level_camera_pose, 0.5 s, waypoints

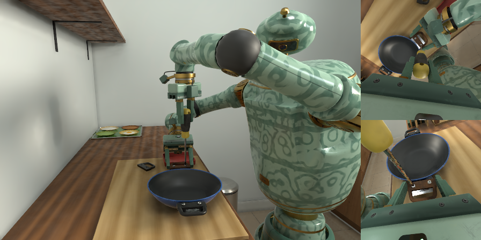R -5 312 785, 7 57 -82, -100 0 -8, 71. L 16 149 779, 1 100 2, 73 -2 68, 32. Base. Camera 384, 0 19 98, 100 1 0
R499578446507557418400500492071 L504537445501600502573498568032 B500500500

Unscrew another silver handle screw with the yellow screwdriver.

R498578447505557418400500494061 L504537446502600502466499594000
